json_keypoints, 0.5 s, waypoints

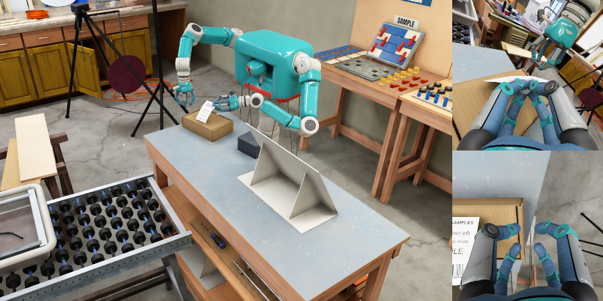R 556 -93 125, 0 1 -100, -65 -76 0, 33, tips 0 -23 123, 23 0 123, 0 23 123, -23 0 123. L 478 57 147, 67 -72 -17, -9 -30 95, 0, tips 0 7 123, 7 0 124, 0 -6 123, -7 0 122. Base. Camera 1669 1507 1067, -55 -63 -54, -75 66 0
{"right": {"points": [556.0, -94.1, 245.4, 572.8, -73.2, 125.5, 538.6, -113.5, 125.3], "thumb": [0.0, -23.3, 122.9], "index": [22.9, 0.0, 122.9], "middle": [0.0, 23.0, 122.8], "ring": [-23.1, 0.0, 122.8]}, "left": {"points": [397.5, 143.5, 167.3, 476.8, 53.5, 157.0, 478.6, 59.6, 137.7], "thumb": [0.0, 7.3, 123.0], "index": [6.7, 0.0, 123.6], "middle": [0.0, -6.5, 123.2], "ring": [-7.0, 0.0, 122.0]}, "base": [0.0, 0.0, 0.000]}

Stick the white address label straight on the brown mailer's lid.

{"right": {"points": [553.9, -77.6, 243.4, 570.6, -56.6, 123.5, 536.4, -97.3, 123.3], "thumb": [0.0, -23.7, 122.6], "index": [23.3, 0.0, 123.0], "middle": [0.0, 23.3, 122.9], "ring": [-23.5, 0.0, 122.9]}, "left": {"points": [400.4, 145.7, 155.1, 469.5, 51.2, 126.7, 469.5, 58.9, 108.3], "thumb": [0.0, 0.8, 119.9], "index": [-5.3, 3.0, 116.6], "middle": [-2.0, 3.5, 118.3], "ring": [2.0, 0.0, 117.2]}}
